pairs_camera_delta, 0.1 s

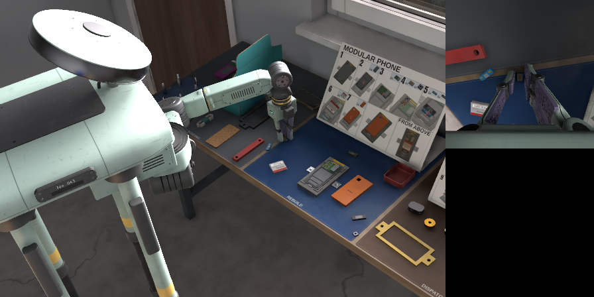R 210 -48 1962, 13 74 66, 84 -44 33, 18. Base. Camera 1315, -13 -74 -66

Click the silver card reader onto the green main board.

position x=+1 y=+3 z=+3
